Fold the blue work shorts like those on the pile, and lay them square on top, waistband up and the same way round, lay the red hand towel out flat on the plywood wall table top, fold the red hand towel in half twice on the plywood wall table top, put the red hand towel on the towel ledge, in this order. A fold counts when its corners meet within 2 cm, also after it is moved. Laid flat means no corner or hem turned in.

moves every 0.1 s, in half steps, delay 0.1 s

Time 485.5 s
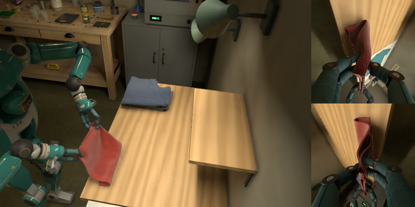C542 R417707393563567539424563514002t500491643i512509645m488511646e334698319 L425705431544568441577437486004t500510644i512488646m488490646e393662541

R498450499503500512500 L500452500501500512500
R497452501503500512500 L500454500503500512500
R497454501503500512500 L497454501503500512500
R496454500502500514500 L496454500503500512500
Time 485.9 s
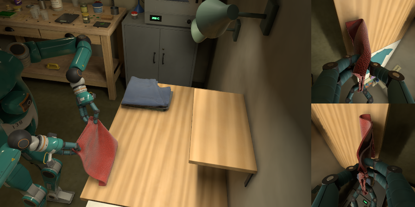C542 R416695393555573541417554515002t500491643i512509645m488511646e344689317 L424694431537573443583446484004t500510644i512488646m488490646e395650540

R496452500502500514500 L496454500502500514500
R496452500503500512500e532472506 L495454502500500513500
R493456501504500511500 L492456503501500512500i500511496
R490456502502500510500 L490456502502500510500
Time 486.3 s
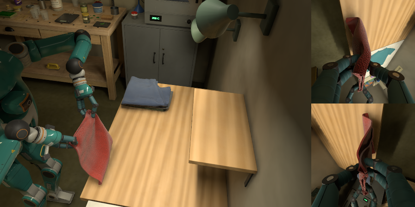C542 R415685393548577542412546516002t500491643i512509645m488511646e351682318 L423684431529577444588455483004t500510644i512488646m488490646e395643539

R488458503500500509500 L488458501503500508500
R486462502501500507500 L486462502501500507500
R486466502502500505500 L488468503501500507500
R488470503502500505500 L488472501501500507500
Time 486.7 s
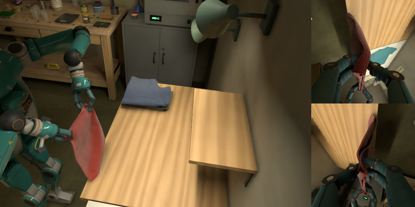C542 R411676394544579543410541516002t500491643i512509646m488511646e356676318 L420675432525580445590460483004t500510644i512488647m488490646e395638539

R490478502502500505500 L490476502
R493484501502500505500 L493482501501500503500e497482501
R495492502 L496492500
R499496502 L497498501499500502500
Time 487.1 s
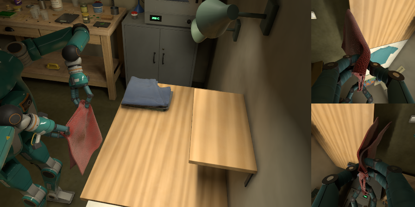C542 R410673394541580543409537517001t500491643i512509646m488511646e357674319 L418672432523581445591462483004t500510644i512488647m488490646e395635539

hold
R500500500
hold
hold
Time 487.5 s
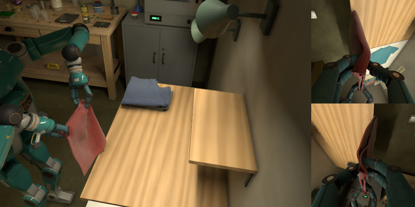C542 R410673394541580543409537517001t500491643i512509646m488511646e357673319 L418672432523580445591463483004t500510644i512488647m488490646e395635539

hold
hold
hold
hold
